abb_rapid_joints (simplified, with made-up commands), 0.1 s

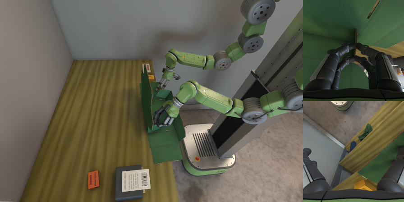R joints 11 -20 43 73 141 118 86, 421 -261 776, 1 1 -100, 72 69 1, 126, tips 18 -100 127, 18 103 128, -18 104 128, -18 -102 129. L joints -24 -13 34 82 0 -90 -18, 549 103 852, 57 21 -79, -35 94 -1, 0, tips 19 12 145, 18 -2 146, -18 -1 144, -18 8 144. Torso joints 741. Base. Camera 679 528 1546, -13 -64 -76, -99 12 7
T_ROB_R: MoveAbsJ [10.6,-20.4,43.4,73.3,140.5,118.2,85.7], v10, fine, tool0;
T_ROB_R: g_MoveTo 126.1;
T_ROB_R: Set_thumb [18.2,-100.3,127.3];
T_ROB_R: Set_index [18.4,103.3,127.7];
T_ROB_R: Set_middle [-18.4,103.6,127.6];
T_ROB_R: Set_ring [-18.4,-102.4,128.6];
T_ROB_L: MoveAbsJ [-24.0,-13.4,33.7,82.2,0.4,-89.6,-18.2], v10, fine, tool0;
T_ROB_L: g_MoveTo 0.0;
T_ROB_L: Set_thumb [18.7,11.7,144.9];
T_ROB_L: Set_index [18.4,-1.5,146.4];
T_ROB_L: Set_middle [-18.4,-1.0,143.7];
T_ROB_L: Set_ring [-18.4,7.6,143.9];
Set_torso [740.5];
Set_base [0.0,0.0,0.0];

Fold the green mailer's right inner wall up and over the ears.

T_ROB_R: MoveAbsJ [10.4,-22.1,47.3,74.4,136.8,123.7,82.1], v200, fine, tool0;
T_ROB_R: Set_thumb [18.2,-101.2,126.5];
T_ROB_R: Set_index [18.4,102.1,128.1];
T_ROB_R: Set_middle [-18.4,100.6,129.6];
T_ROB_R: Set_ring [-18.4,-102.0,128.0];
T_ROB_L: MoveAbsJ [-23.1,-12.9,32.1,80.4,0.8,-87.1,-19.0], v150, fine, tool0;
T_ROB_L: Set_thumb [18.6,-4.8,136.1];
T_ROB_L: Set_index [18.4,27.6,126.2];
T_ROB_L: Set_middle [-18.4,25.8,126.9];
T_ROB_L: Set_ring [-18.4,-23.6,128.0];
Set_torso [739.5];
Set_base [0.1,0.0,0.0];
